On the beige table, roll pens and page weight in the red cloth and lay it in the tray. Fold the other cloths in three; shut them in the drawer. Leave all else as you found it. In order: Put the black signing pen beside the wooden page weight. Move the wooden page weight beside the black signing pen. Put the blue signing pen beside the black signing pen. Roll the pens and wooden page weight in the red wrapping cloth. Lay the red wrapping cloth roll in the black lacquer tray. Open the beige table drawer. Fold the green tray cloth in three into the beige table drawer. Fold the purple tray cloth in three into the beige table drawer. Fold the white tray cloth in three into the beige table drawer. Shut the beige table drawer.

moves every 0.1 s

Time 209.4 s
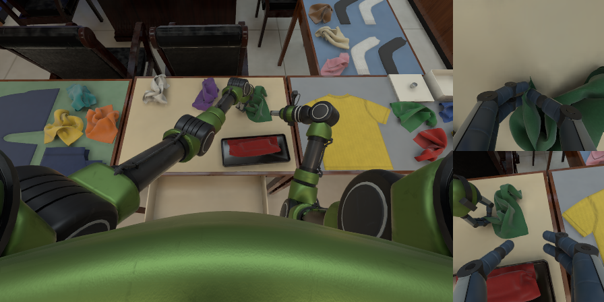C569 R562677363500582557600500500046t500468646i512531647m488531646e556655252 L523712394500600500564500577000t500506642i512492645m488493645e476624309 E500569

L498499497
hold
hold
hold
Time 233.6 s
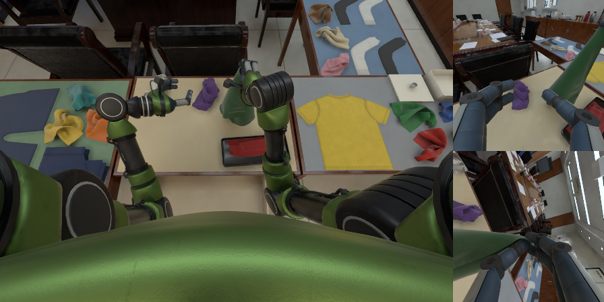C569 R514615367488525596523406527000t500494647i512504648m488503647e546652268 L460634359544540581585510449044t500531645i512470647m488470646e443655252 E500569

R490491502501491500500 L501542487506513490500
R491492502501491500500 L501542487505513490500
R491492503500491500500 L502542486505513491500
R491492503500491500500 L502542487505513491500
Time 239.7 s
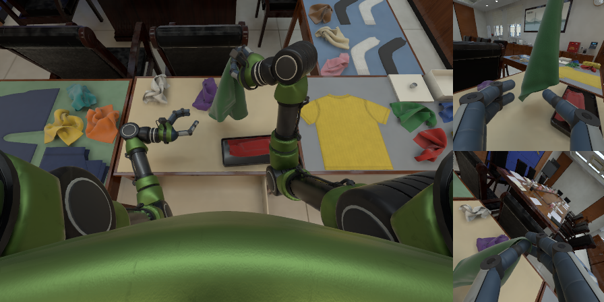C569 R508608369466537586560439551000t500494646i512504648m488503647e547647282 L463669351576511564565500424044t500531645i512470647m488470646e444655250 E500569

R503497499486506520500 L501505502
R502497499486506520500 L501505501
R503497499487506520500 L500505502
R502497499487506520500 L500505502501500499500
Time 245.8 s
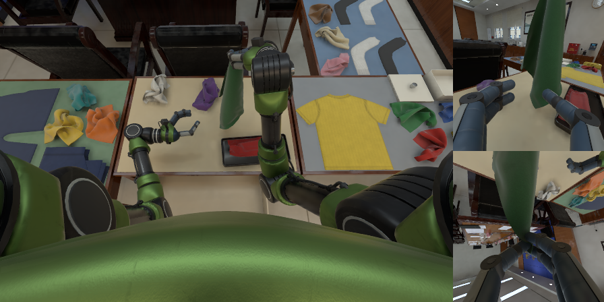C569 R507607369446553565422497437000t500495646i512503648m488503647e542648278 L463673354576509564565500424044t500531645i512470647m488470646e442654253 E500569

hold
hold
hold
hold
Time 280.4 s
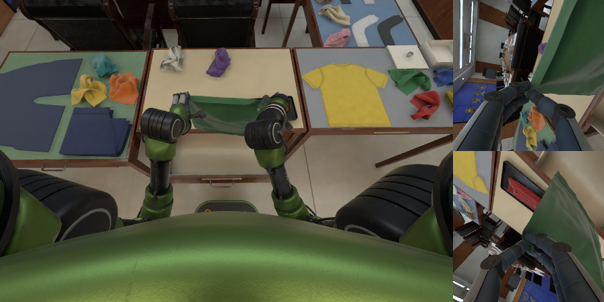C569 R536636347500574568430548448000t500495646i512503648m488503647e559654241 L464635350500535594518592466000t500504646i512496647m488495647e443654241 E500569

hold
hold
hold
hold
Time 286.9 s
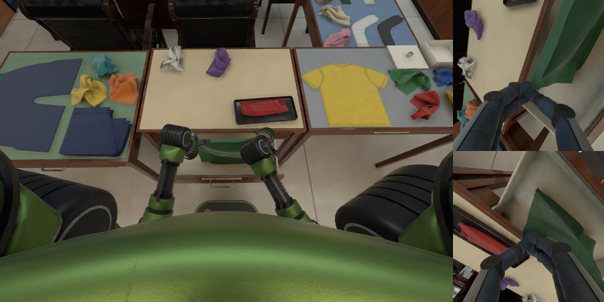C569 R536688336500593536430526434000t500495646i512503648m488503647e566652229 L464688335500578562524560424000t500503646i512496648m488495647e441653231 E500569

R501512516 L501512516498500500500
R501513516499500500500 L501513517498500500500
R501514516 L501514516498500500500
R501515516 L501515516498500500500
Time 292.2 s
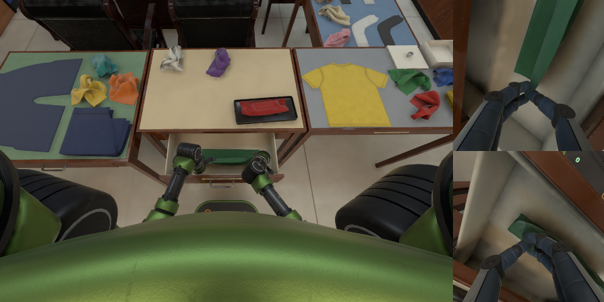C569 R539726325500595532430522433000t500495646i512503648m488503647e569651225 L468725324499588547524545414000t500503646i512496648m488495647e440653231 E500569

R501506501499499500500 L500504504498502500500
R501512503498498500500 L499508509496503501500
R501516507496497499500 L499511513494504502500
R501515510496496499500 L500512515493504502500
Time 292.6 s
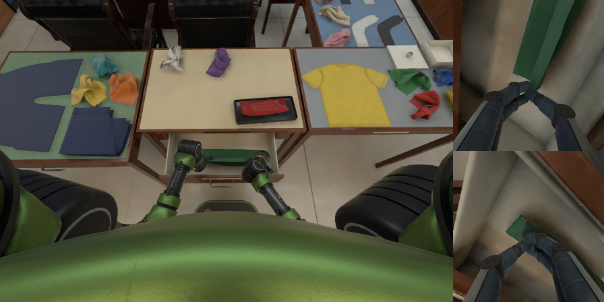C569 R539729326500596529431521430000t500495646i512503648m488503647e567651226 L467728327499590543521542412000t500503646i512496648m488495647e441654236 E500569

R500513512496496499500 L500512515492503501500
R500512512496496499500 L500512515492503501500
R500512512495496499500 L500511514492503501500
R500512513495496499500 L500511513493503501500
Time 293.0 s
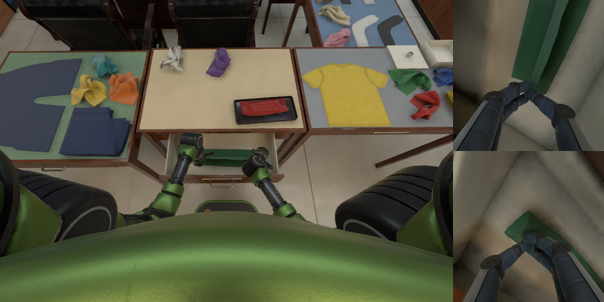C569 R539734330499597524435518426000t500495646i512503648m488503647e564653230 L467732331500594534517534408000t500503646i512496648m488495647e444655246 E500569

R500512513495495498500 L500511513493503501500
R500511513496495498500 L500511514493503501500
R500510512496495499500 L500511514492503501500
R501510512496495499500 L500510513492503501500
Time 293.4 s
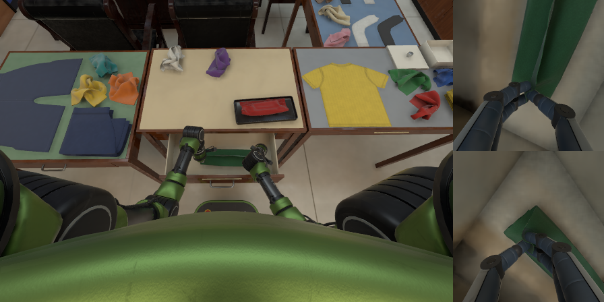C569 R539738334500598519439515422000t500495646i512503648m488503647e560654235 L467736336500596526514526404000t500503646i512496648m488495647e447654256 E500569

R500509512496494499500 L500510513492503501500
R500509512496494499500 L500510513493503501500
R500508511496494499500 L500510513493503501500
R500508511496494499500 L501510513493503501500
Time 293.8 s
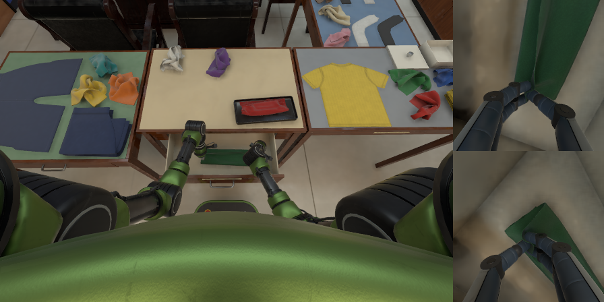C569 R539741338500599514445512417000t500495646i512503648m488503647e558654240 L467740340500598518510518402000t500503646i512496648m488495647e449653266 E500569

R500507511496494499500 L501509512492503500500
R500507510496494499500 L501508510492502500500
R500506508496495500500 L501507508494502500500
R499505505497496500500 L500506506495502500500
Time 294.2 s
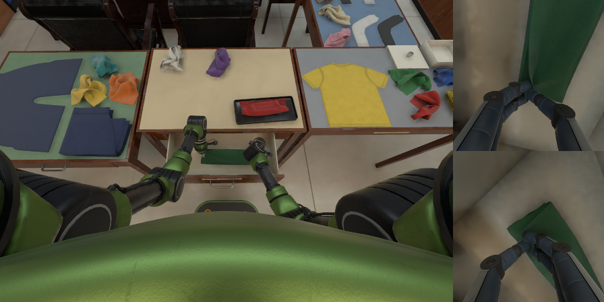C569 R539743341500600509450508413000t500495646i512503648m488503647e556655245 L468743343500599510508510401000t500503646i512496648m488495647e451649277 E500569

R500505503498497500500 L500506503
R499504502499497500500 L500505502497502500500
hold
hold
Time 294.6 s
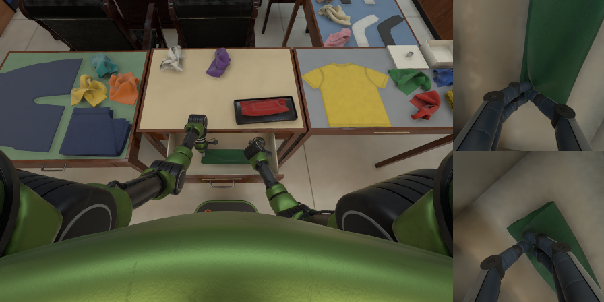C569 R539745342500600508453506412000t500495646i512503648m488503647e555655247 L468745344500600507506507400000t500503646i512496648m488494647e452647283 E500569

hold
hold
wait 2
L500500500
hold
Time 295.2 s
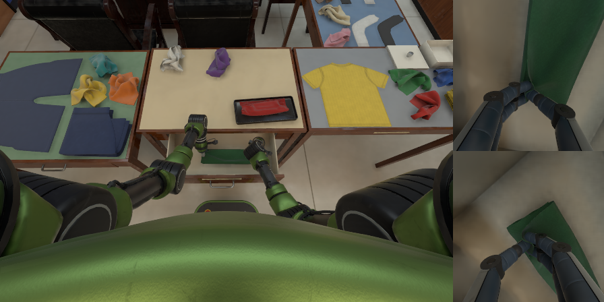C569 R539745342500600508453506412000t500495646i512503648m488503647e555655247 L468745344500600507506507400000t500503646i512496648m488494647e452647283 E500569

L500500500
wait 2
Ri500488494 Lt500486493
Rt500507495i500495496m500497497 Lt500494496i500506496m500505497
Rt500493498i500509498m500509499 Lt500509499i500493498m500493499
Rt500483500i500518499m500518500 Lt500519500i500484499m500485499
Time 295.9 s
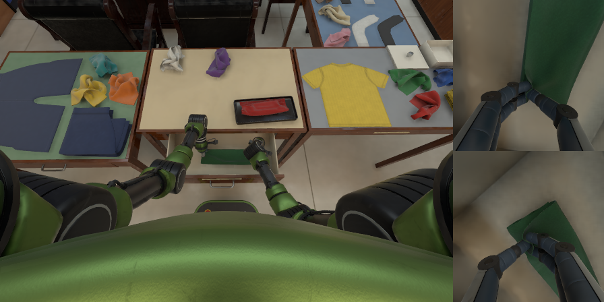C569 R539745342500600508453506412000t500492644i512507646m488507646e555655247 L468745344500600507506507400000t500507645i512493646m488492646e452647284 E500569

Rt500481501i500519500m500519501 Lt500520501i500483500m500483500
Rt500487501i500513501 Lm500488501
Rt500495500m500505500 Lt500505500i500494500m500495500
Ri500501500 Li500498500m500499500
Rt500501500 L500498500
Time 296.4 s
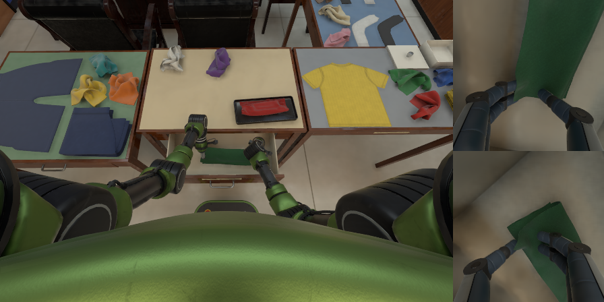C569 R539745342500600508453506412029t500476646i512522647m488522647e555655247 L468745344500600507506507400028t500523645i512478646m488478646e452647284 E500569

R501495500 L500494500
R501490500 L501489499
R501487499 L502487498
R500487497 L503486496
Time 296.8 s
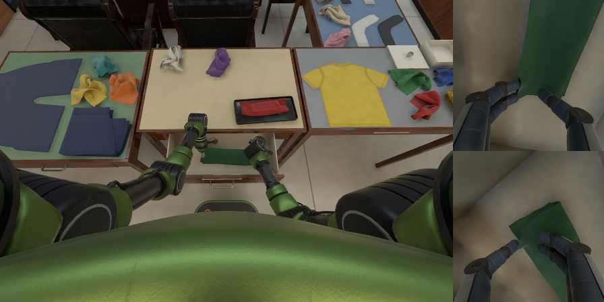C569 R539743342499600508453506412028t500477646i512522647m488522647e555655246 L468743344500600507506507400028t500523645i512478646m488478646e452648282 E500569

R500489494502500500500 L505489492502500500500
R499491490504500500500 L508492488504500500500
R498494486505500500500 L511494485505500500500
R497496485505500500500 L512495483505500500500
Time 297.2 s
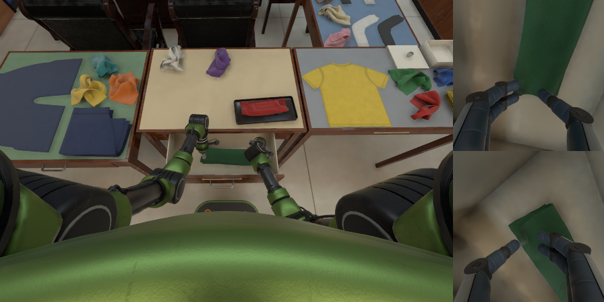C569 R539739340500599511453509412028t500477646i512522647m488522647e557655242 L470740341500599510506510401028t500523645i512478646m488478646e451650275 E500569

R497498489504500500500 L509497487504500500500
R498499494
hold
hold
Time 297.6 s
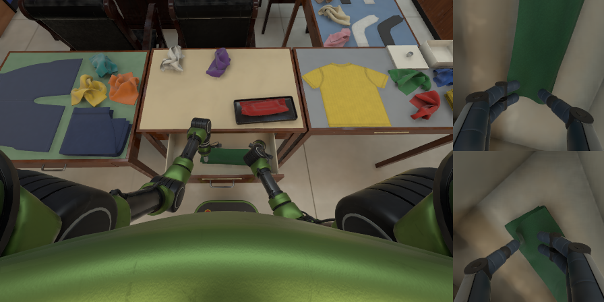C569 R538739337500599514453512412028t500477646i512522647m488522647e558654239 L473739339500599513506513401028t500523645i512478646m488478646e451652271 E500569

hold
hold
R493504498497500500500 L501504499497500500500
R486509497494500500500 L503510499495500500500
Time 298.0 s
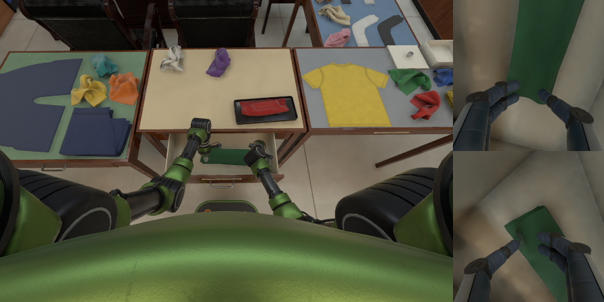C569 R538739337500599514453512412028t500477646i512522647m488522647e558654239 L473739339500599513506513401028t500523645i512478646m488478646e451651271 E500569

R481513497492500500500 L504514500492500500500
R480514497492500500500 L504515500492500500500
R485512498494500500500 L503512500494500500500
R492510498 L502509499
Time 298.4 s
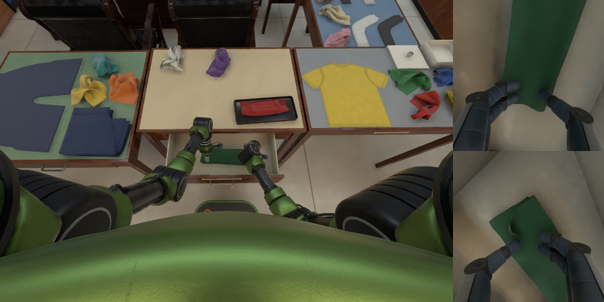C569 R532744336500600505453504412028t500477646i512522647m488522647e556655245 L474744338500600504506504400028t500523645i512478646m488478646e453649279 E500569

R498508498 L501508498
R499507499 L500507499
R500505504 L500505503
R500502510 L500502508
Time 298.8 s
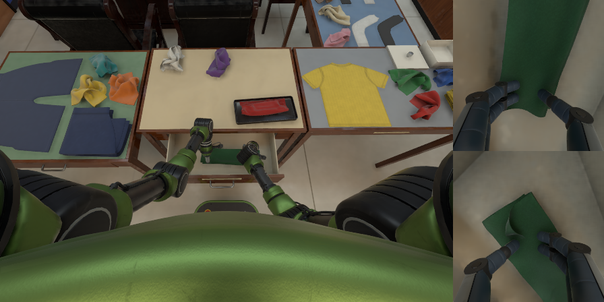C569 R531747336500600504453503412028t500477646i512522647m488522647e555655247 L474747339500600503506503400028t500523645i512478646m488478646e454648282 E500569

R500500513 L500500511
R500500514 L500500513
R500500515 L499500512
R500500514 L499500512t500499500
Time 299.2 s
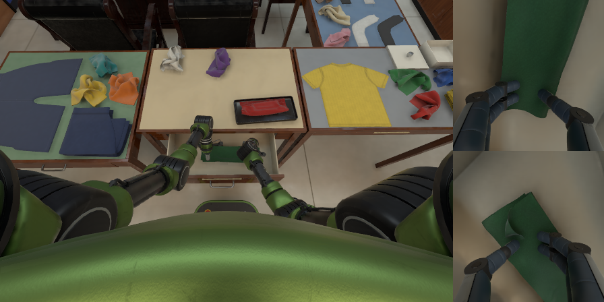C569 R531747341500600504453503412028t500477646i512522646m488522647e553655251 L474747343500600503506503400029t500524645i512478646m488478646e455645287 E500569

R500499515 L500500512
R500499514t500499500 L500500512
R500500510 L500500508
R500498505 L500499504
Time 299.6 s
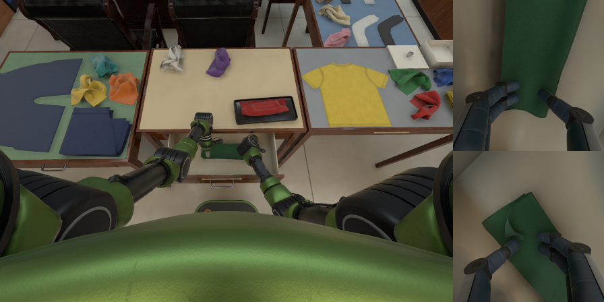C569 R531747345500600504453503412028t500477646i512522646m488522647e552654255 L474747346500600503506503400028t500523645i512478646m488478646e456642293 E500569

R500492499502500500500 L500492500502500500500
R500485496504501500500 L500485498504500500500
R500479494505502500500 L500479495506500500500
R500476494506502500500 L500476494506500500500
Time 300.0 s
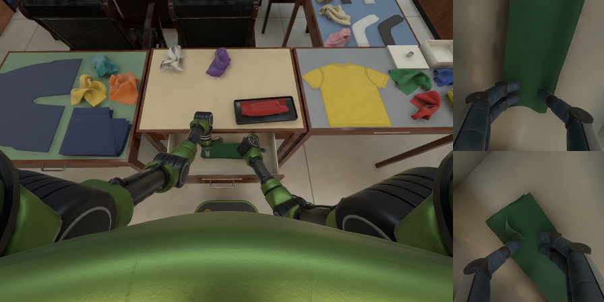C569 R531743345500600507452506412028t500477646i512522646m488522647e553655252 L474743346500600506506506400028t500523645i512478646m488478646e455645286 E500569

R500476494506502500500 L500475494506500500500
R500477495506502500500 L500477495506500500500
R500484496 L500484496
R500491497 L500491498
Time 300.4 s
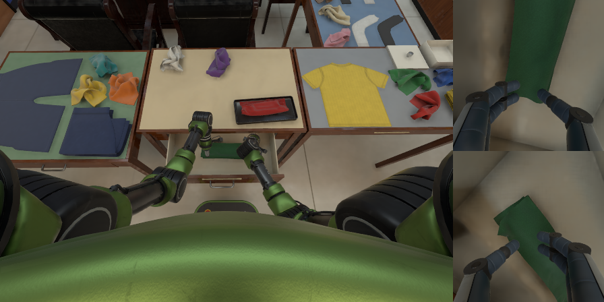C569 R531736344500599513451511414028t500477646i512522646m488522647e555655246 L474736345500599513506513401028t500523645i512478646m488478646e453650277 E500569

hold
R500498500501500500500
R500499500
hold
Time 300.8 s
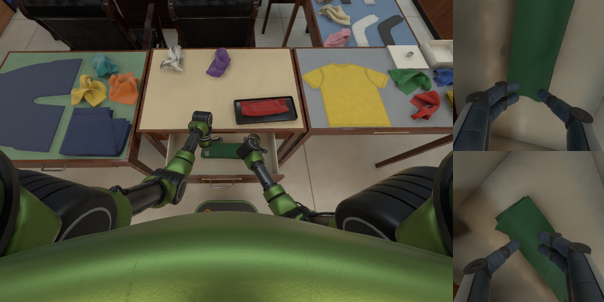C569 R531735344500599514450512414028t500477646i512522646m488522647e556655245 L474735345500599513506513401028t500523645i512478646m488478646e452650276 E500569

hold
R501500498501518504500t500505500i500495500m500495500 L500499498502500500500t500495500i500505500m500504500
R502500497502536507500 L500499497504501500500
R502500496503550510500t500505500i500495500m500495500 L500500496505501500500i500505500m500504500
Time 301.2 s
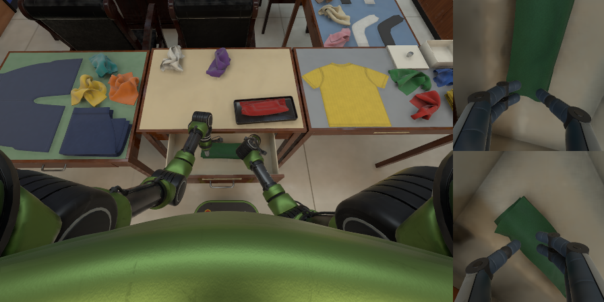C569 R531735343499599515437511423022t500480646i512519646m488519647e555655247 L474735345500599515505515401021t500519645i512481647m488480646e452650275 E500569

R502499496504554510500t500505500i500495500m500495500 L500500496505501501500t500495500i500505500m500504500
R503499496504556510500t500501500i500499500m500499500 L500500495505501501500i500505500m500504500
R503499496504556511500t500505498i500497499m500496499 L500499495505501500500m500504500
R503500496503556511500t500502500i500498500m500498500 L500499496506501500500t500497499i500502499
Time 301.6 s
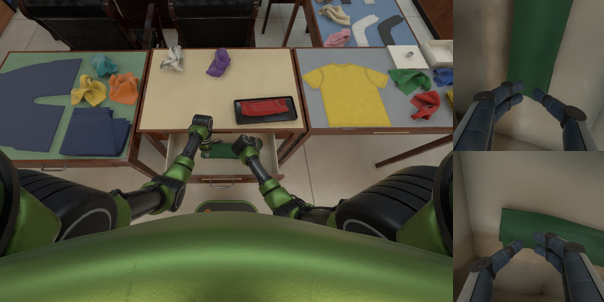C569 R532735342498598521403503475014t500484645i512515646m488515647e553654252 L474735344499598520504521402012t500515645i512486647m488485646e451652270 E500569

R503500496503556511500t500504499i500497499m500496499 L500500495506502500500t500499500i500501500m500502500
R503501497503556513500t500508497i500494498m500494498 L500500495506502501500t500497499i500503499m500502499
R503501497503556515500t500499500i500501500m500501500 L500499495505502501500t500493497i500506498m500505498
R503503497504555517500t500502500i500498500m500498500 L500499496505501500500t500501501i500499501m500500501
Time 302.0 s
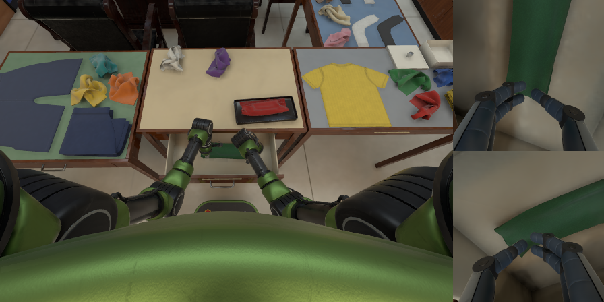C569 R533736341498596527408488537004t500490643i512511645m488510645e551654257 L474735343499596527502527404005t500511644i512489645m488488646e450653265 E500569

R503503498504554518500t500496502i500502501m500503501 L500499496505501500500m500499501
R502503498504554518500i500501501 L500500495505501500500i500497501
R502503498504554518500m500502501 L500500496506501500500
R502503497504555518500 L501504495506501500500
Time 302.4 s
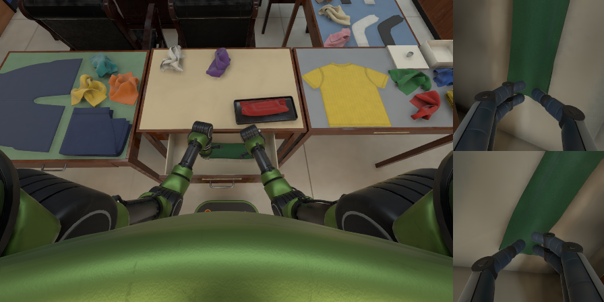C569 R534737341497594533451470582009t500486645i512513646m488513646e552654258 L474735342500595532501532405009t500514646i512487646m488487647e449654261 E500569

R502504497505552517500 L502508496507501500500
R502506498506537513500 L504511496508500500500
R501508498507520507500 L504512496507500500500
R501506498506508503500 L503509497505500500500
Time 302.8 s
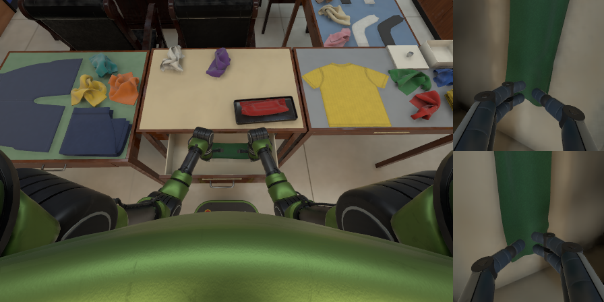C569 R534739341500592540498460592010t500486645i512513646m488513647e553654255 L475738341500592540501540408010t500514646i512487646m488487647e448654257 E500569

R500503499 L501505498503500500500
hold
hold
hold
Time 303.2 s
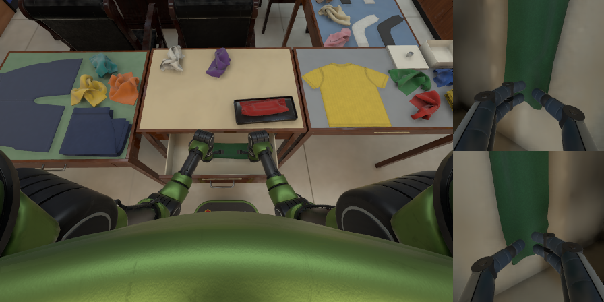C569 R534740341500590543500457590010t500486645i512513646m488513647e554654253 L476740341500591542500542409010t500514646i512487646m488487647e448654256 E500569

hold
R500508500 L500507500
R500515501 L500514501
R500516501 L500516501
R500512501 L500512501
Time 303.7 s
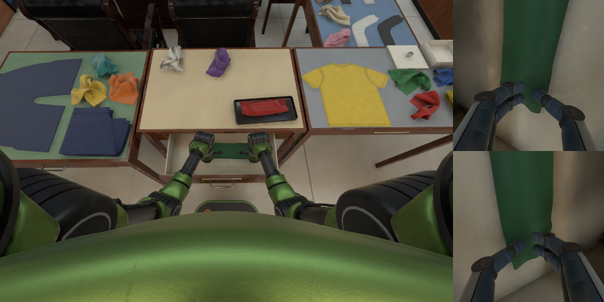C569 R534743341500590543500457590010t500486645i512513646m488513647e553654255 L476743341500591542500542409010t500514646i512487646m488487647e448654258 E500569

R500508500 L500508500
R500505500 L500505500
R500503504503500500500 L500503504503500500500
R500501510505500500500 L500501510506500500500
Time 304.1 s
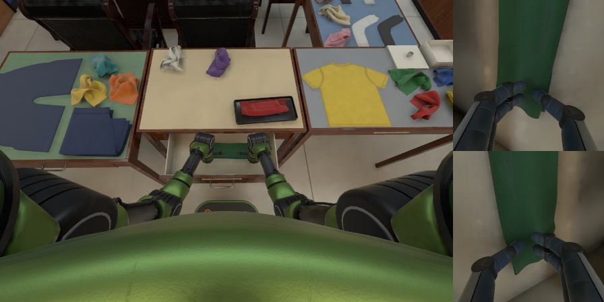C569 R534746342500590543500457590010t500486645i512513646m488513647e553654256 L476746342500591543501543409010t500514646i512487646m488487647e449654259 E500569

R500500514507500500500 L500500514507500500500
R500500516508500500500 L500500516508500500500
R500500517509500500500 L500500517508500500500
R500499517509500500500t500499501 L500499517509500500500t500501500
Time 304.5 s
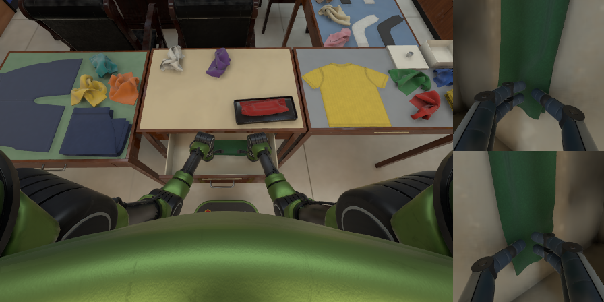C569 R534746347500586551500449586010t500487645i512513646m488513647e553654257 L476746347500587550501550413009t500513646i512487646m488487647e449654260 E500569

R500499517509500500500 L500499517509500500500
R500499517509500500500 L500499517509500500500
R500499517509500500500 L500499517509500500500
R500499517508500500500 L500499517509500500500t500501500
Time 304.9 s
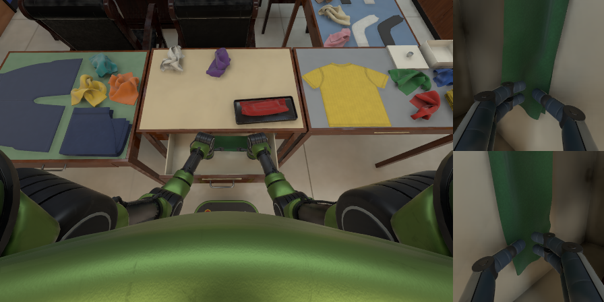C569 R534746353500581559500441581010t500486646i512513646m488513647e553654258 L476745353500581558501558419010t500514646i512487646m488487647e450654261 E500569

R500499517508500500500 L500499517509500500500
R500499517509500500500 L500500517508500500500
R500500516509500500500t500499500 L500500516508500500500
R500500516509500500500 L500499516509500500500
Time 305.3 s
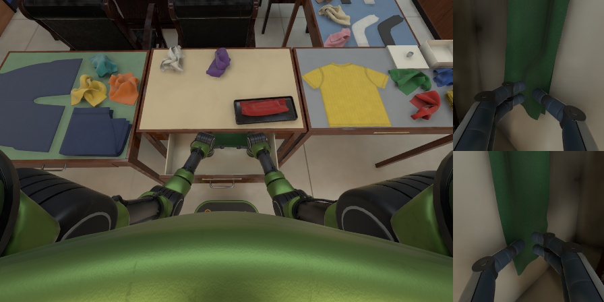C569 R534745359500575566500434575010t500486646i512513646m488513647e552654259 L476745359500576566501566425010t500515645i512487646m488487647e450653262 E500569

R500500517509500500500 L499500516509500500500
R500499516508500500500 L500499516508500500500
R500499512506500500500 L500499511506500500500
R500498506
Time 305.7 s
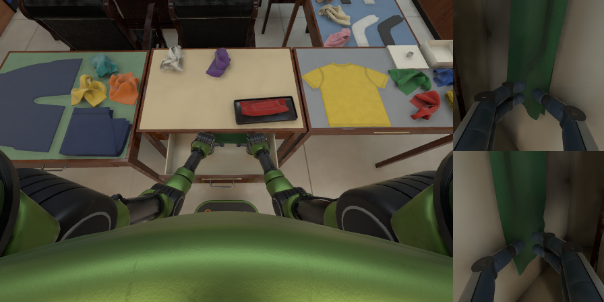C569 R534745364500569573500427569011t500486646i512513646m488513647e552653262 L476745364499569572501572431010t500514645i512487646m488487647e451653264 E500569

R500495500501500500500 L500495500
R500491496 L500491497499500500500t500499500
R500488493499500500500 L500487494
R500486491498500500500t500501500 L500486492498500500500
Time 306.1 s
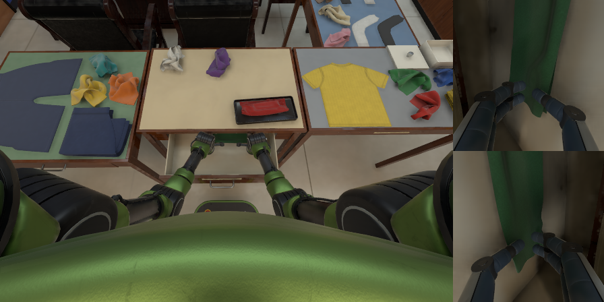C569 R534743364500568573500427568011t500485646i512513646m488513647e552654260 L476743364499569572501572431010t500514645i512487646m488487647e450653263 E500569

R500485488494500500500 L500485488495500500500
R500484484490500500500 L500484484491500500500
R500483481488500500500 L500483481488500500500
R500482479487500500500 L501481480486500500500
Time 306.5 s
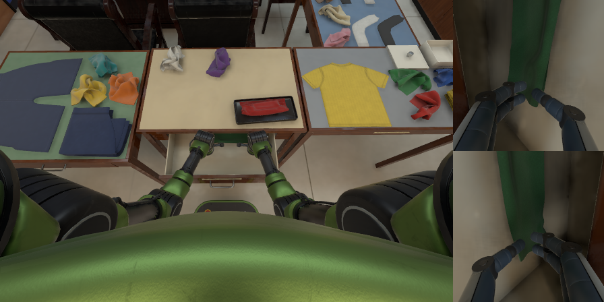C569 R534739359500575566500434575009t500486646i512511646m488512647e553654256 L475739358499575566501566425008t500514645i512489646m488489646e449654259 E500569

R500480478486500500500 L501479478486500500500i500498501
R499481479487500500500i500503501 L501479479487500500500i500496501m500497501
R500488483490500500500 L500486484490500500500m500497501
Li500499500m500499500
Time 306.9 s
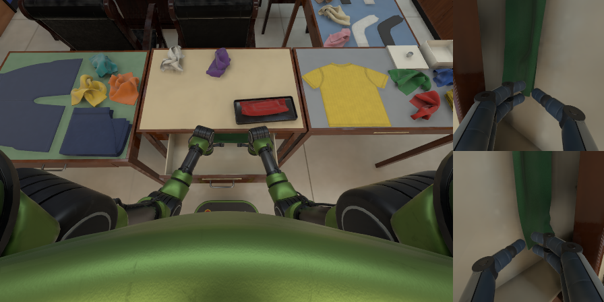C569 R534734352500583555500445583010t500486646i512513647m488513647e553654255 L476733352499584555500555416010t500514645i512486647m488487647e448654258 E500569

L500498497
R500499499
hold
hold
